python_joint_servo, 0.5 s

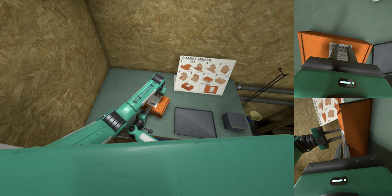R joints 4 -4 -51 69 96 81 14, 508 -38 93, 84 -52 -14, -12 8 -99, 5. L joints 36 -13 -43 52 14 -78 10, 625 -116 95, 15 -9 -98, -52 -85 0, 29. Torso joints 925. Base. Head -3 58. Camera 122 -4 852, 53 -3 -84, -5 -100 0
right.servo_j([0.071, -0.079, -0.891, 1.203, 1.684, 1.415, 0.248])
right.gripper.move(0.005)
left.servo_j([0.636, -0.234, -0.742, 0.910, 0.236, -1.361, 0.178])
left.gripper.move(0.029)
torso.move(0.925)
base.move(0.000, 0.000, 0.000)
head.move(-0.051, 1.005)

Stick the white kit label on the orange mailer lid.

right.servo_j([0.081, -0.095, -0.876, 1.134, 1.702, 1.386, 0.290])
right.gripper.move(0.009)
left.servo_j([0.565, -0.179, -0.750, 1.047, 0.229, -1.409, 0.188])
torso.move(0.924)
head.move(-0.049, 1.005)
